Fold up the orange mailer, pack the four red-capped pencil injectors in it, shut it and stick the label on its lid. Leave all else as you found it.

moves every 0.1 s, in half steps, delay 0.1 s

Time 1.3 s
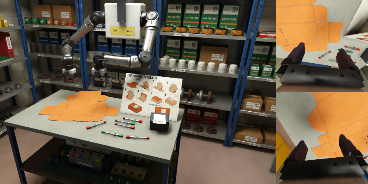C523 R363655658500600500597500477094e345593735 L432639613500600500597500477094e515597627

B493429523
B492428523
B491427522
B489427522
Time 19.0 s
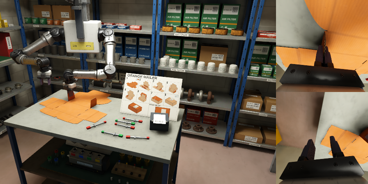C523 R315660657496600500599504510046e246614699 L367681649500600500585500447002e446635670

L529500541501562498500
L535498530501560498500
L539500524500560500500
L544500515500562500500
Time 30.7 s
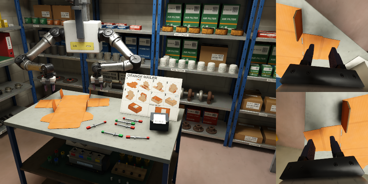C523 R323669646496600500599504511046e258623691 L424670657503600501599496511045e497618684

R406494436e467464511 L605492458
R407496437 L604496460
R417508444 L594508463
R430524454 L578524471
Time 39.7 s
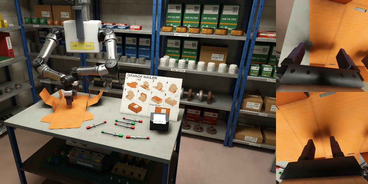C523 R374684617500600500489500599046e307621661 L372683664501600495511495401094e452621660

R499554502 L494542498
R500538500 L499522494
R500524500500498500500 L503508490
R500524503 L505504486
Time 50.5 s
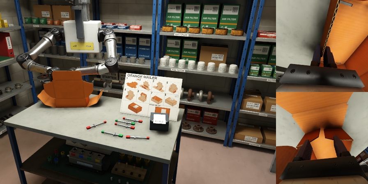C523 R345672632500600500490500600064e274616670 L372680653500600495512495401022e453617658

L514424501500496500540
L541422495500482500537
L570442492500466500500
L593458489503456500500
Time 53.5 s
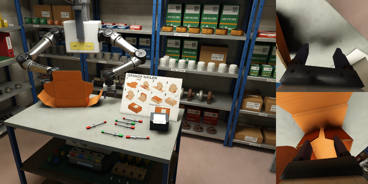C523 R345672632500600500490500600065e274616670 L448680642504600501600496509073e508607689

L478476499500502500500
L462462497
L454456499
L450456498
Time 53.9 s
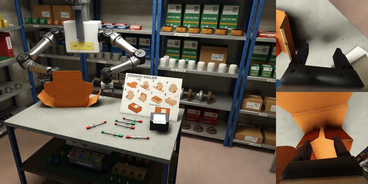C523 R345672632500600500490500600064e274616670 L441673641503600500600497508073e506607685

L454464499
L451472499
L446476500
L441480499
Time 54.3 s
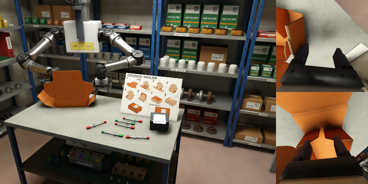C523 R345672632500600500490500600064e274616670 L432667641504600501600496508073e502607681

L441486499e460504463
L440492498
L437494498
L437504498
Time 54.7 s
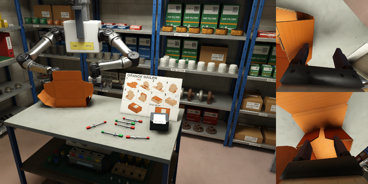C523 R345672632500600500490500600064e274616670 L419664640504600500600496508073e493608674

L441512499
L446518500
L453522500
L467526501
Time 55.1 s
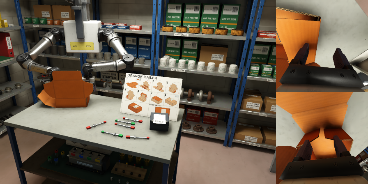C523 R345672632500600500490500600064e274616670 L407666639504600500600496508072e483612668

L479528502
L488532503
L492534504
L496540505
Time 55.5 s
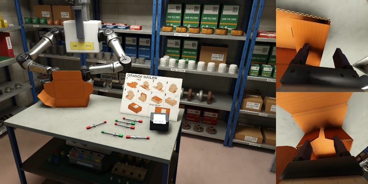C523 R345672632500600500490500600064e274616670 L403672638503600500600497508073e477617667

L501542506
L504548505500500503500e501514508
L506548505500500507500
L508532503
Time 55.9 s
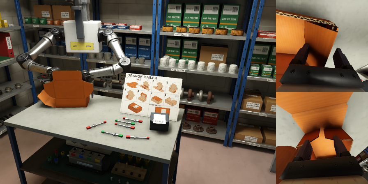C523 R345672632500600500490500600064e274616670 L403680638502600501600498508073e477619668

hold
L500502503
hold
L500502503500500500460
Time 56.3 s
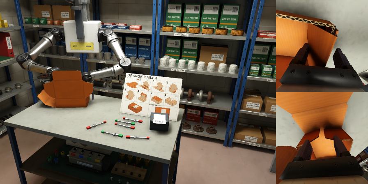C523 R345672632500600500490500600064e274616670 L403683638500600500600500508073e477621669

L502502504500500500460
L502502504500500500460
hold
hold
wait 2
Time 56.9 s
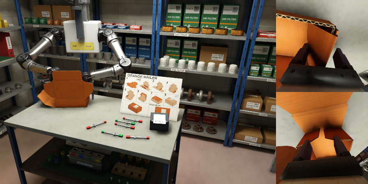C523 R345672632500600500490500600064e274616670 L403683638499600500600500508070e478621670

L502500504500500497460
L502500504500500497460
L505500504500500500460
L508502503500500500460
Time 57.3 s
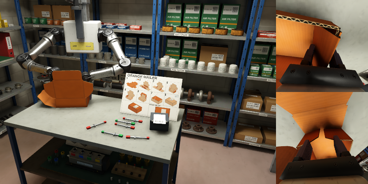C523 R345672632500600500490500599065e274616670 L402683639500600500600500508039e477621669

L510502503501500498465
hold
hold
L497500500
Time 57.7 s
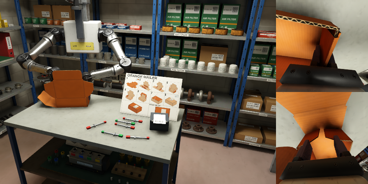C523 R346672632500600500490500599065e274616670 L404683639500600500600500508013e478621670

R504516505 L494504501
R508512506 L494510501
R508492506 L493510502
R501468506 L492508501
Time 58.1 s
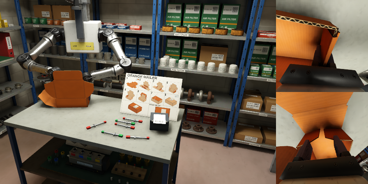C523 R347672633500600500490500600065e274616670 L404684639500600500600500508010e478621670

R486434502500508500500 L494508501
R467420501500518500500
R435436504500538500500 L496506502
R404460506499558502500 L496502502
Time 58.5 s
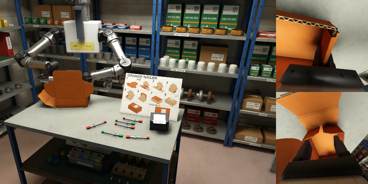C523 R342659633500600500499500600065e271612670 L404684639500600500600500508009e477621670

R388484504500568503500
R385496498500570503500e429476557
R387504489499568502500 L500502500
R389512483499568502500
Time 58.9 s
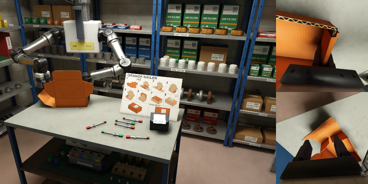C523 R319655634499600500547501588065e256607680 L403684639500600500600500508009e477621670

R400528484499568502500
R416542486499568502500
R440562491499568502500
R462580494498568503500
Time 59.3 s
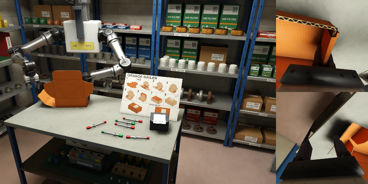C523 R299662630498600500584502555065e247606690 L403684639500600500600500508009e477621670

R481600499496568502500
R494604501497564500500
R502570501499540502500
R503526500499514502500
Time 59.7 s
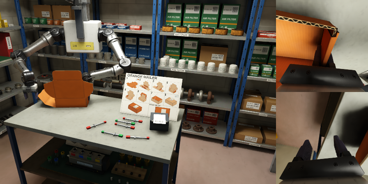C523 R295682630497600501599503510065e249614694 L403684639500600500600500508009e477621670

hold
hold
R532476504500500500508e504494488
R562454506e511494478
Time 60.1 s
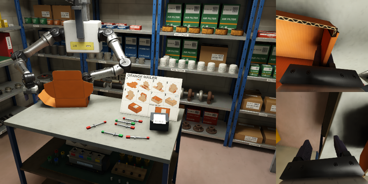C523 R296683630496600500600504508065e250616694 L403684639500600500600500508009e477621670

R570446506e514494473
R558452505
R549456504
R546462504
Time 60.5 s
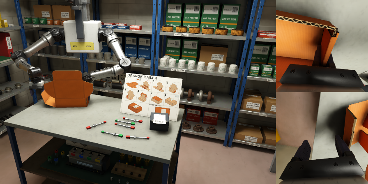C523 R309672631496600500600504508073e253615689 L403684639500600500600500508009e477621670

R551470505
R556476504
R559480504
R558484505
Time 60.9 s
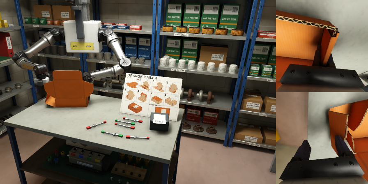C523 R320666632496600500600504508073e258615684 L404684639499600500600501508009e477621670

R562488506
R564494507
R562502506
R558512505
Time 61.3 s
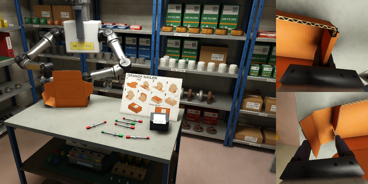C523 R333663633496600500600504508073e265618678 L403684639500600500600500508009e477621670

R554518505
R548522505
R535526503
R522528504
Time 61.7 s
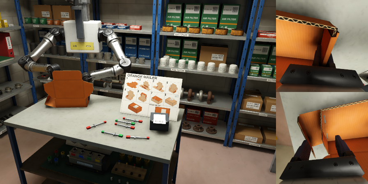C523 R345668634496600500600504508073e276623674 L403684639500600500600500508009e477621670

R513530502
R506532502
R502536501e504508505
R500540500e501508506
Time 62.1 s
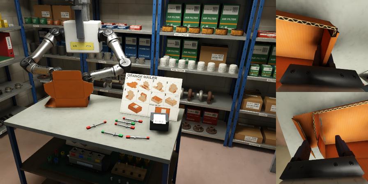C523 R347673634496600500600504508073e278625675 L403684639500600500600500508009e477621670

R497546500501500496500
R494546501501500491500
R487538501
R493516502500500497500
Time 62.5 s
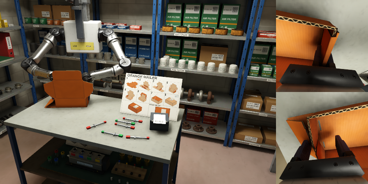C523 R346682634499600501600501508073e278628677 L403684639500600500600500508009e477621670

hold
hold
hold
R501452498
R501402498
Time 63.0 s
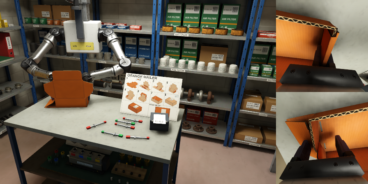C523 R346682635500600500600500508073e277627677 L403684639500600500600500508009e477621670

R500376497
R500386500
R500428500
R500474500
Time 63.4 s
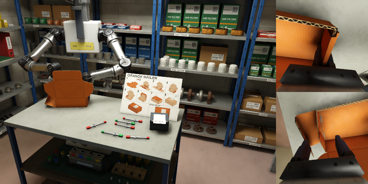C523 R346661634500600500600500508073e275621673 L403684639500600500600500508009e477621670

hold
hold
hold
R493500500500500500521e493492500
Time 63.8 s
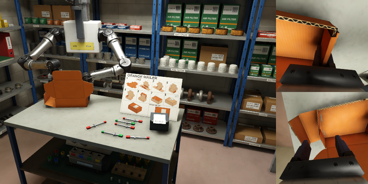C523 R346658634500600500600500508073e274620673 L403684639500600500600500508009e477621670

R455500497e465482514
R412498492500500503500
R388498490
R385498491500500503500
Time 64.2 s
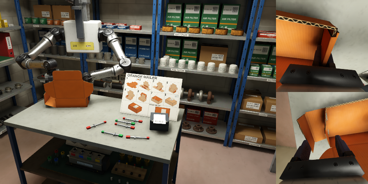C523 R337657633499600500600501508073e268617676 L404684639500600500600500508009e477621670

R388500490
R393504491500500503500
R414526492
R444552496499500502500
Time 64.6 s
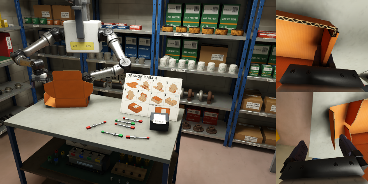C523 R311658631497600500600503508094e252611687 L403684639500600500600500508009e477621670

R473584500499500502500
R494602501
R510612500e527542500
R516604502e530540497
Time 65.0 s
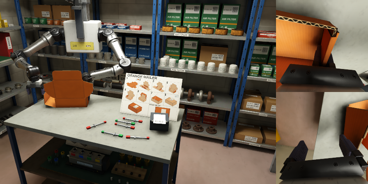C523 R306673631497600500600503508094e252615690 L403684639500600500600500508009e477621670

R516566502
R513524502
R514500501
R520496503
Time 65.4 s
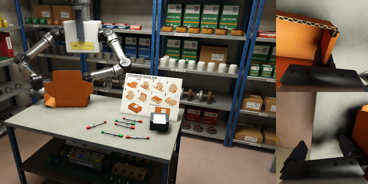C523 R309688631497600500600503508094e257621689 L404684639500600500600500508009e477621670

R520486503
R522476501
R526470502
R532464504
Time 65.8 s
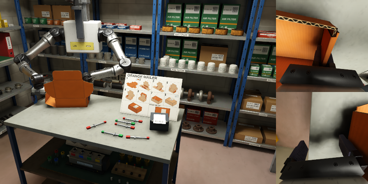C523 R311685631496600500600504508092e258621689 L404684639500600500600500508009e478621670

R535464503
R535470503
R536476504
R539478504
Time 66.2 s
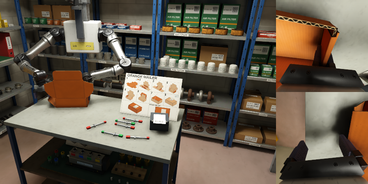C523 R318678632497600500600503508093e259620686 L404684639500600500600500508009e478621670

R542482504
R542486504
R539492504
R534496505
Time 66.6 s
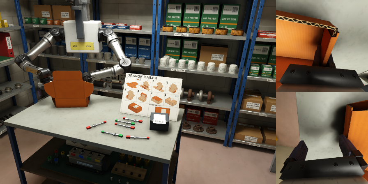C523 R326674632497600500600503508094e263621683 L404684639500600500600500508009e477621670

R520498503
R502498501
R470494498
R442488495
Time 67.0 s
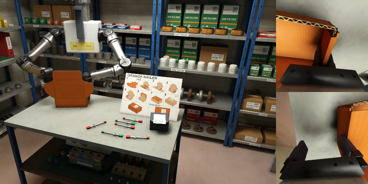C523 R330673633497600500600503508094e265622682 L404684639500600500600500508009e477621670

R428476494e451466519
R432466495
R458444496
R486434499
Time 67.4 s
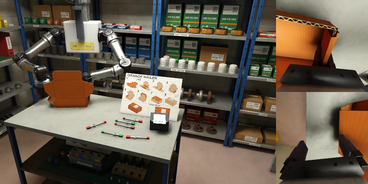C523 R318669632497600500600503508094e257617685 L403684639500600500600500508009e477621670

R498452499
hold
hold
hold
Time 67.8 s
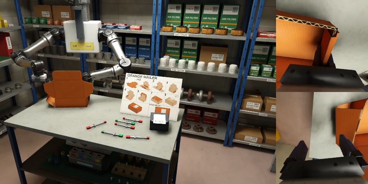C523 R315659632497600500600503508094e255613685 L403684639500600500600500508009e477621670

R552504503501500481500
R600508509503500462500
R613516511504500458500
R590526509503500465500
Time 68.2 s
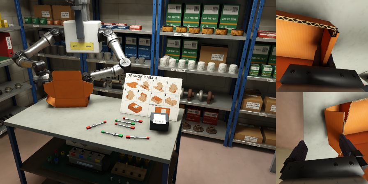C523 R329661633514599501599486508094e260618684 L403684639500600500600500508009e477621670

R552544506503500480500
R520560503
R503568500
R502564501498500499500
